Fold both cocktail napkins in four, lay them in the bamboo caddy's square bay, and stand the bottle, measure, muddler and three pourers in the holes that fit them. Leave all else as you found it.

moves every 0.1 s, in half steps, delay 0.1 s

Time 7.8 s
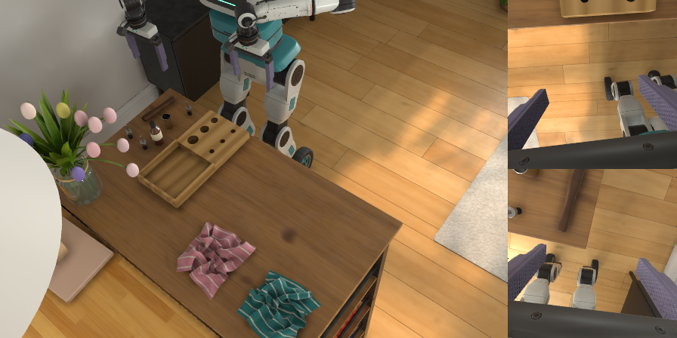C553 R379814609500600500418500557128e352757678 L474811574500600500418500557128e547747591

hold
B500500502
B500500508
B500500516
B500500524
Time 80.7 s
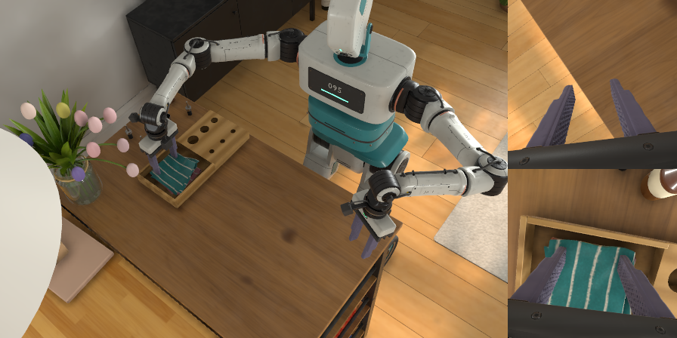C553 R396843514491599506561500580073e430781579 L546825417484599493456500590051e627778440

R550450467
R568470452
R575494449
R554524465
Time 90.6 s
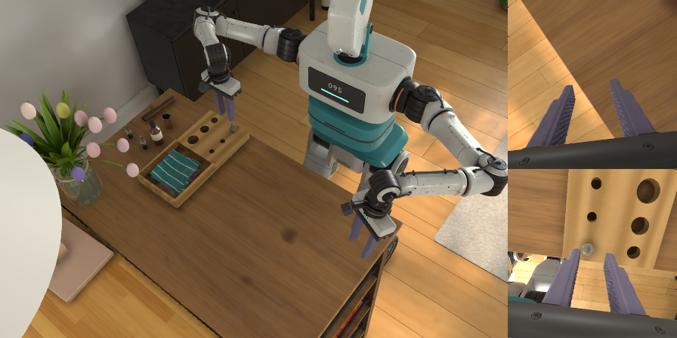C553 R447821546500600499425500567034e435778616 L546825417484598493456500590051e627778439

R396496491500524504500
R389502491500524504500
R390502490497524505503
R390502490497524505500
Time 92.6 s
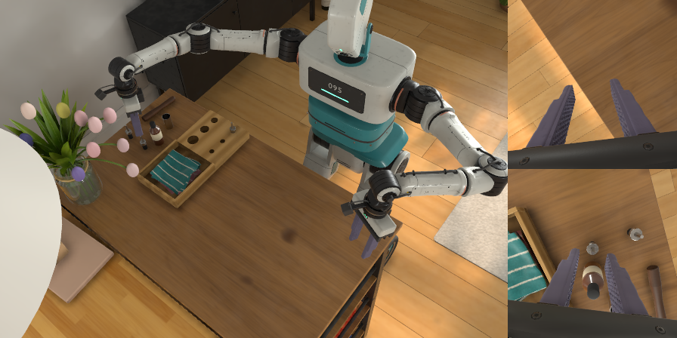C553 R372830539492600497464500593037e430778593 L546825417484598493456500590051e627778439

R497556501
R497554501
R499548502
R500542500
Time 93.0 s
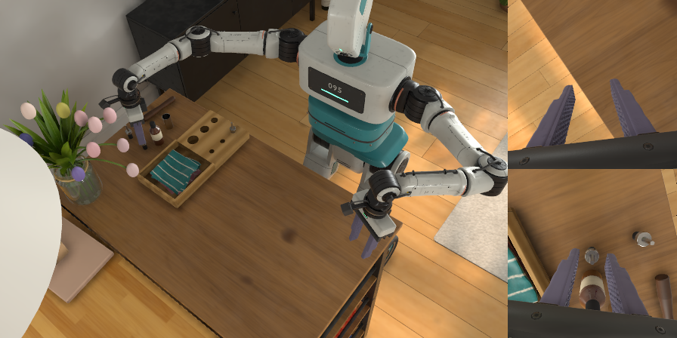C553 R372841540492600497464500593037e430782595 L546825417484598493456500590051e627778439

R500536500
R500520500
R500506500
hold
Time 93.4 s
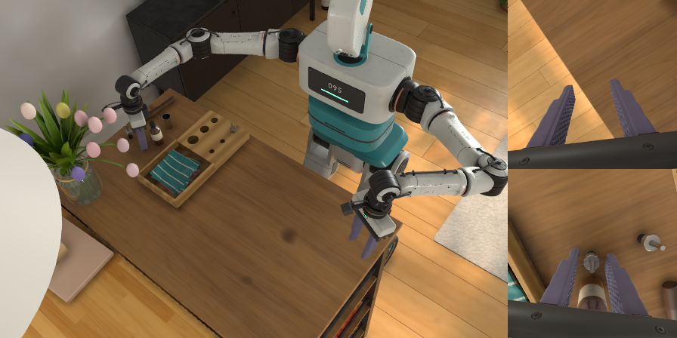C553 R372846540492600497464500593037e430784595 L546825417484598493456500590051e627778439

R500500500500500500463
hold
hold
hold
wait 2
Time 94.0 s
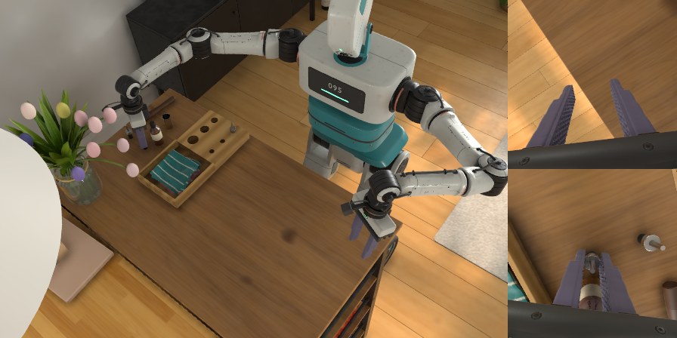C553 R372846540492600497464500593020e430784595 L546825417484598493456500590051e627778439

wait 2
R500478500
R500454500
R501430498
R501414498
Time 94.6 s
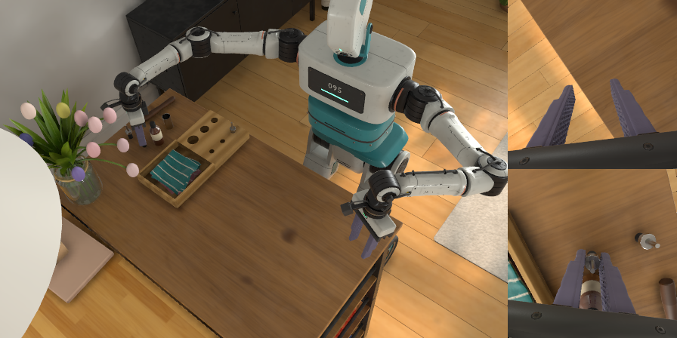C553 R372840540492600497464500593020e430781594 L546825417484598493456500590051e627778439

R503402499
R512404500
R540428499500504500500
R570454496500506500500
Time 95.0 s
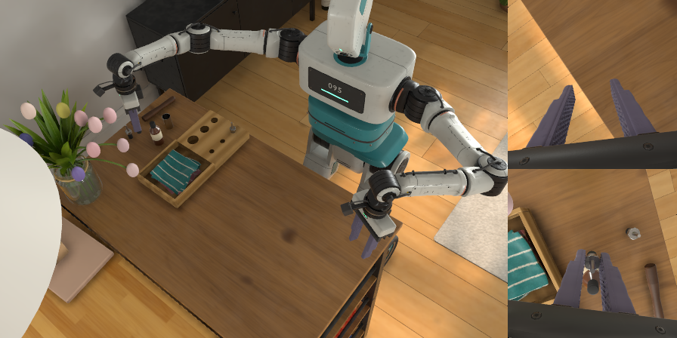C553 R374819539492600497465500594020e431774593 L546825417484598493456500590051e627778439

R591478496500506500500
R601496495501508498500e505502545
R604502495500508496500
R605502493500508496500
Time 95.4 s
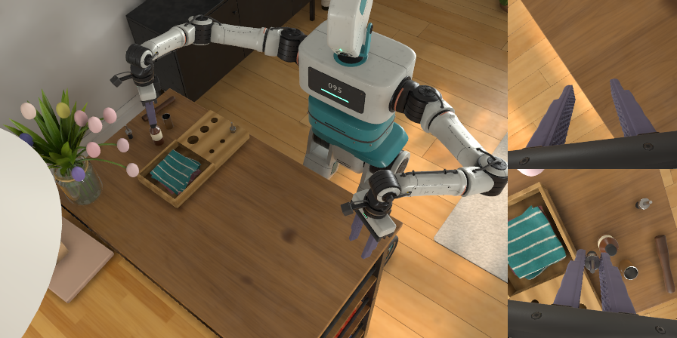C553 R394815538490599498470499595020e432775604 L546825417484599493456500590051e627778439

R605502493499508497500
R605502493499508497500
R605502493499508497500
R604504495500508496500
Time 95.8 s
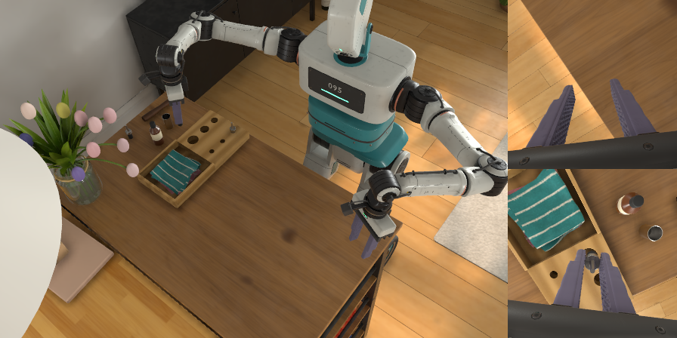C553 R416815537490599498476500597020e433776608 L546825417484599493456500590051e627778439

R604508495500506496500
R597518493501506498500e500490496
R579544494
R554568495499502497500
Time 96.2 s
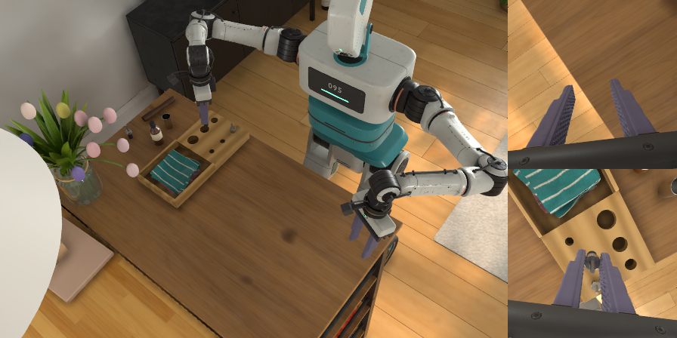C553 R437818536489599498480499598020e433775607 L546825417484598493456500590051e627778439

R533570499
R519554500
R510528499
hold
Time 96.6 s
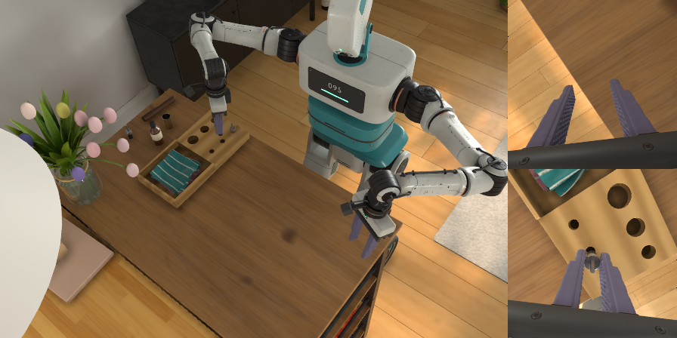C553 R443831536491600498481500598020e433779608 L546825417484598493456500590051e627778439

hold
R500500500
R500504500
R499518497
R499534497
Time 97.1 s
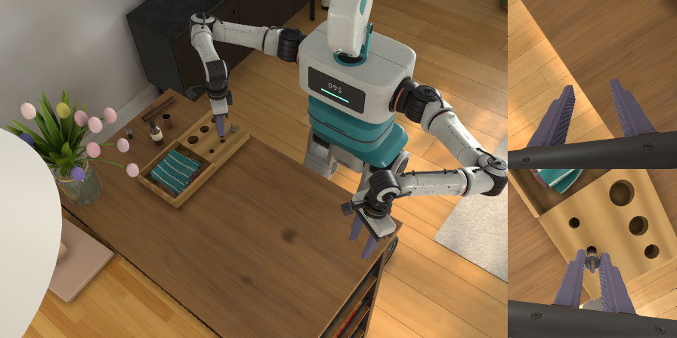C553 R444832535491600498481500598020e433779608 L546825417484598493456500590051e627778439

R500536500
R500532500
R500532500
R500534500
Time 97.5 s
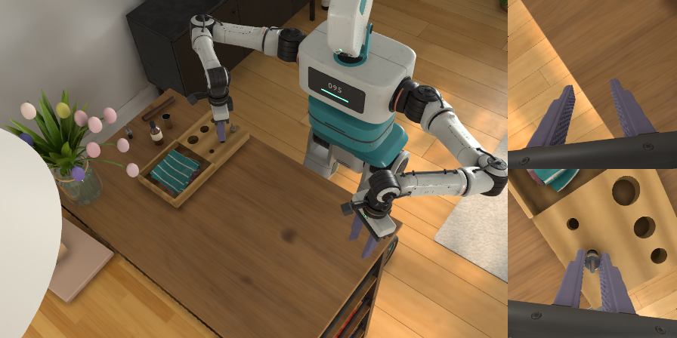C553 R443839535491600498481500598020e433781609 L546825417484598493456500590051e627778439

R500522500
R500508500
hold
hold
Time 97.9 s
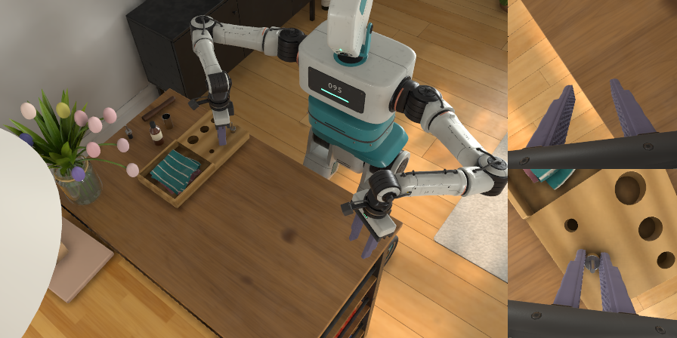C553 R443843535491600498481500598020e433782609 L546825417484598493456500590051e627778439

R500500500501500498504
hold
R500500500500500500513
hold
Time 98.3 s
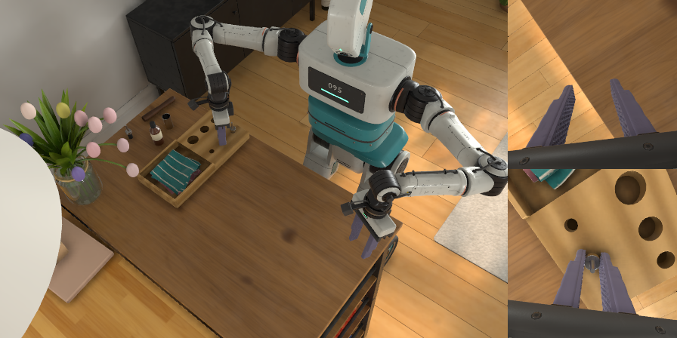C553 R443843535492600498481500598033e433782609 L546825417484598493456500590051e627778439

hold
hold
R500490500
R500474500
R500452500
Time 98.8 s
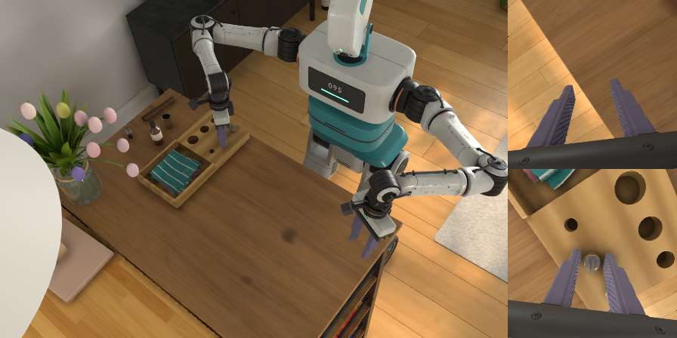C553 R443841535491600498481500598033e433782609 L546825417484598493456500590051e627778439

R500432500
R493420500
R482420503e502470492
R457440509501500503503
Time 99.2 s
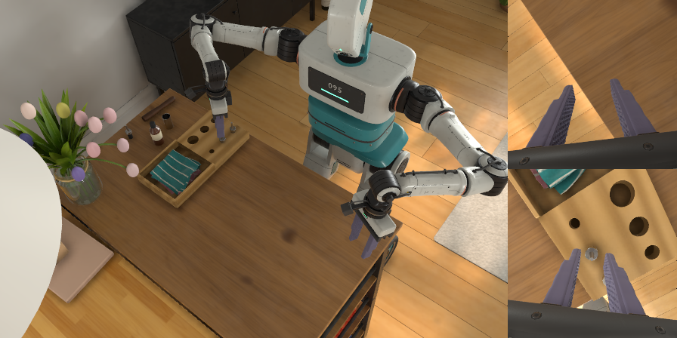C553 R442826535491600498481500598033e433777608 L546825417484598493456500590051e627778439

R425470516
R403492521501500503500
R395500523500500504500
R395502523
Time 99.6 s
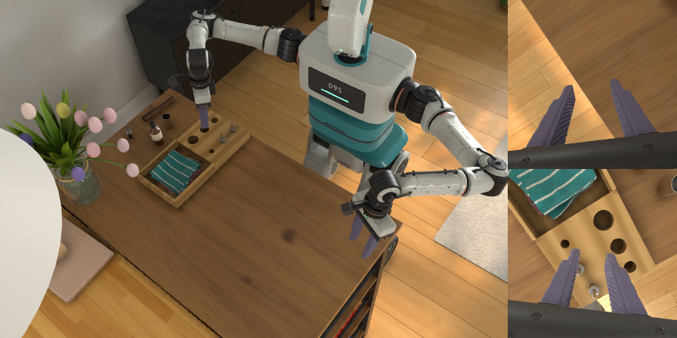C553 R426820539490599498481500598036e434778612 L546825417484598493456500590051e627779439

R395502523500502504500
R393500522499502506500
R394500520499500506500
R394502520499500506500
